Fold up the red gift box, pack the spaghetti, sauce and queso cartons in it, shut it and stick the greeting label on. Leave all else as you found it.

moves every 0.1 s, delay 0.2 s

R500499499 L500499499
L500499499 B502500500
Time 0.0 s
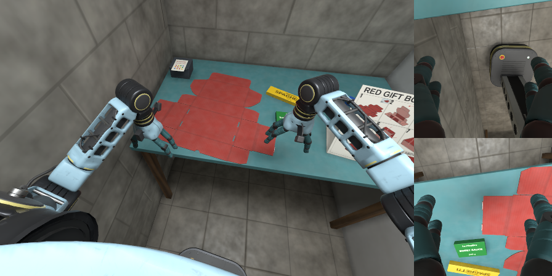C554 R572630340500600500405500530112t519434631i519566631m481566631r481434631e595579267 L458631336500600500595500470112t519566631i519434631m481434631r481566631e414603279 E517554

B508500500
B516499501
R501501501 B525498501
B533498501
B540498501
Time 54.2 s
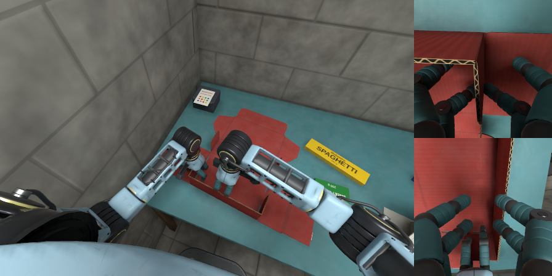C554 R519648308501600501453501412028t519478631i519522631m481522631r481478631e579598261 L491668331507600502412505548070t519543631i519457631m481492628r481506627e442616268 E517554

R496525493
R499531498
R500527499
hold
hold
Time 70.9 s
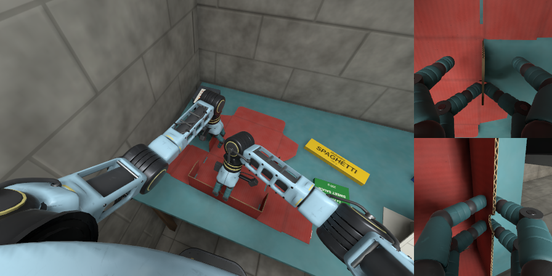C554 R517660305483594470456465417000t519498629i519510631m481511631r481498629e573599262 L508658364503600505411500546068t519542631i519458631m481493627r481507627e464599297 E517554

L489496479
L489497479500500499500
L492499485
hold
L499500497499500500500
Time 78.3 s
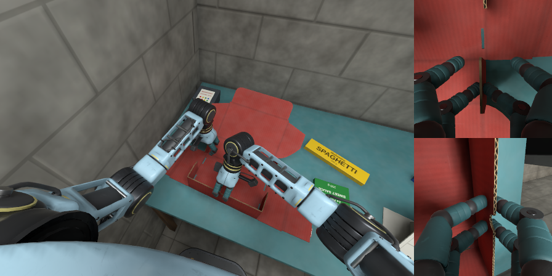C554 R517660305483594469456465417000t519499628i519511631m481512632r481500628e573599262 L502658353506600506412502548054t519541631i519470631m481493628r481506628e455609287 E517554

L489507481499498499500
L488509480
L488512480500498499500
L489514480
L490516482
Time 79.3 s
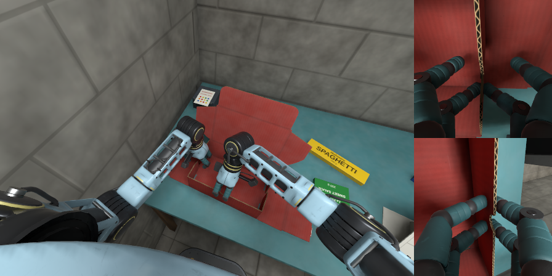C554 R517660305483594469456465417000t519499628i519511631m481512632r481500628e573599263 L495664341510599508411505545054t519541631i519470631m481493628r481506628e446615275 E517554

hold
hold
L500503499
hold
hold
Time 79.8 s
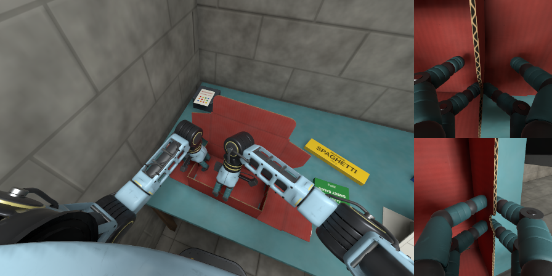C554 R517660305483594469456465417000t519499628i519511631m481512632r481500628e573599263 L494666340510599508411505545054t519541631i519470631m481493628r481506628e445616273 E517554

R501505498503501498500
R500504496505501497500 L500502500498500501500
R499504495507501497500
R499503495507501497500 L500501500
R500503496
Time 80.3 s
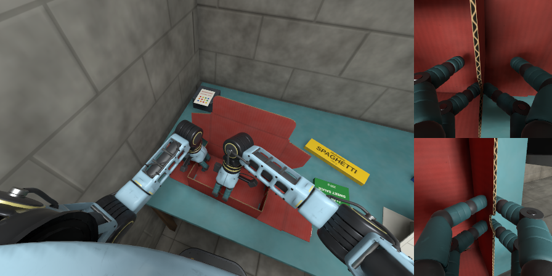C554 R517660305485595472455469416000t519498629i519511631m481512632r481500628e574600262 L494666339509599507411505545054t519541631i519470631m481493628r481506628e445616273 E517554

hold
hold
hold
Lt500491501i500508500
Lt500485502
Li500510500
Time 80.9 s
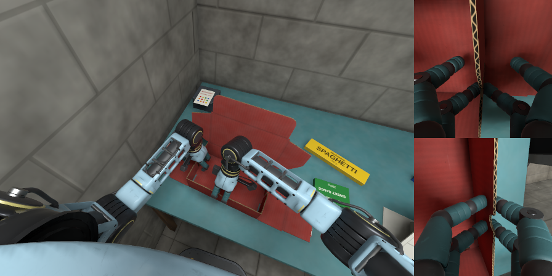C554 R516660304487596477455473415000t519498629i519511631m481512632r481500628e576601261 L494666339509599507411505545054t519541631i519470631m481493628r481506628e446615273 E517554

Lt500486501i500510499
Lt500485500i500510499
Lt500484498i500510498
Lt500487498i500510498
Li500510498
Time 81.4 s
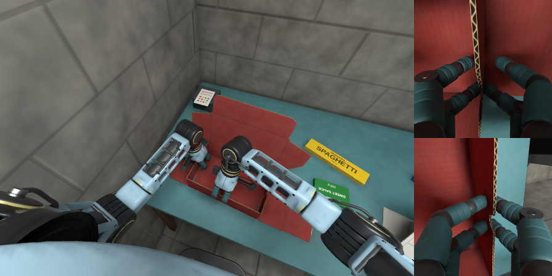C554 R516660304487596477455473415000t519498629i519511631m481512632r481500628e576601261 L494666339509599507411505545020t519520633i519483631m481493628r481506628e446615273 E517554

hold
Li500506498
Lt500497499i500510497
Lt500495498i500511495
Lt500493497i500512494
Lt500491496i500513494
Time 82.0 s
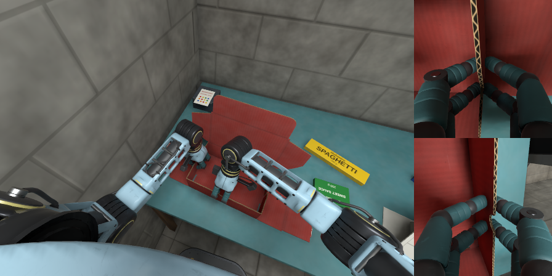C554 R516660304487596477455473415000t519498629i519511631m481512632r481500628e576601261 L494666339509599507411505545000t519509631i519494629m481493628r481506628e446615273 E517554

Li500509496m500506498r500495499
Lt500483491i500521488m500519490r500483491
L500503499t500477486i500530479m500529481r500473482
L500504500
L500505500
Lt500479488i500530479
hold
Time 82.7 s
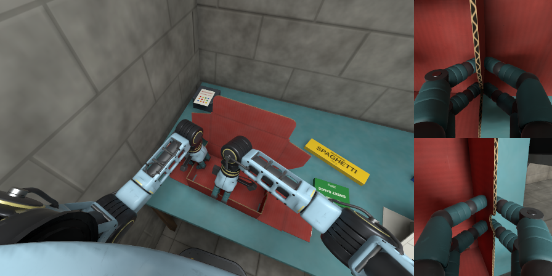C554 R516660304487596477455474415000t519498629i519511631m481512632r481500628e576601261 L494666339509599507411505545000t519507630i519494629m481493629r481506628e446615273 E517554

hold
R501502500
R500501501500502499500 L500503501499501500500
R498501502500503499500 L500503503499502500500
R496501503500504499500 L500503505499503500500
R495501503501505500500 L500503506499504501500
R494501502501505500500 L499503505499504501500
L499503504
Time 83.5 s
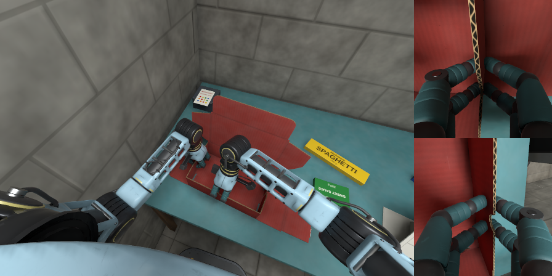C554 R515660304487596477453474416000t519498629i519510631m481512632r481500628e574600261 L494666341509599506412505547000t519507630i519494629m481493629r481506628e445615274 E517554

R497501501
hold
L500503500500500500500
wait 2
Rt500513493i500472484m500467480r500519487 L499503500t500480489m500529480r500472481
Rt500497502i500486495m500485495r500504498
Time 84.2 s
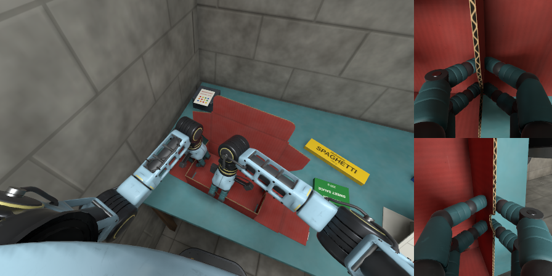C554 R514660305486597478450474417000t519498629i519510631m481512632r481499629e573600261 L494666342509599506413505550000t519507630i519494629m481493629r481506628e446615276 E517554

Rt500470508i500517505m500519505r500473508
R500501500500501500500t500449505i500545503m500539503r500451506
Rt500446500i500551500m500545501r500446503
Ri500539496m500535497
Rt500482496i500522495m500525495r500474495
Rt500493497m500514496r500486496
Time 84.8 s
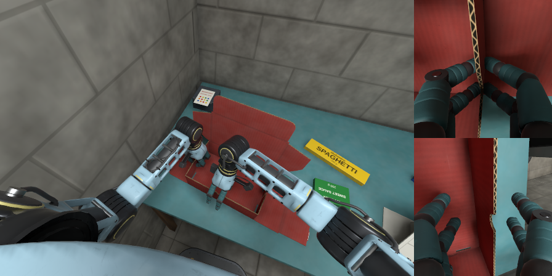C554 R514660305486597478449474418090t519445635i519551635m481548636r481453636e574601261 L494666342509599506413505550000t519507630i519494629m481493629r481506628e446615275 E517554

hold
R500492499505499497500t500511499i500490499m500491499r500508498
R500477497514498492500 L500505500
R503463495522495488500t500511499i500490499m500490499r500510499 L500506500
R508456492526492486500t500511499i500490499m500490499r500510499e524488503 L500507500
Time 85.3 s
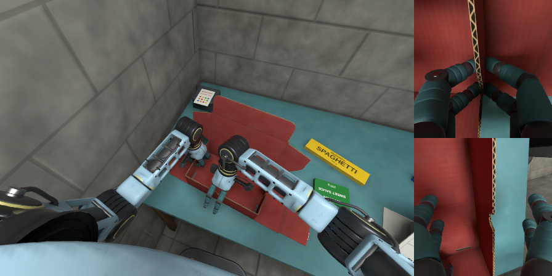C554 R514658305489598483449480416098t519443631i519557632m481557632r481442632e575600261 L494666342509599506413505550000t519507630i519494629m481493629r481506628e446614275 E517554

R521462488523486489500t500512497i500489499m500490500r500512499e536483502 L500508500
R537473485516479494500t500513490i500488494m500489495r500512494 L500509500
R552485481509473499500t500508491i500488488m500488488r500512488 L500510500
R560493480503469502500t500505492i500494491m500494492r500506491 Lt500478487m500528482r500474483
R563497479500467503500i500496493m500495492r500504493
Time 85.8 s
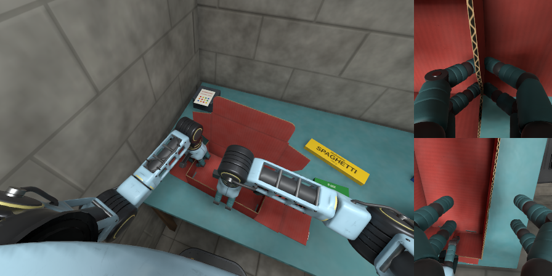C554 R525644301501599513468513406063t519461623i519541626m481542627r481459626e592594259 L494667342510599506413505550000t518507630i519494629m481493629r481506628e446615276 E517554

R563498480499467504500t500504498i500495500m500495500r500505500
R563499481499467504500t500501499i500499498m500498497r500501498
R562499481500468504500
R560502483502468504500
R557506487504468504500
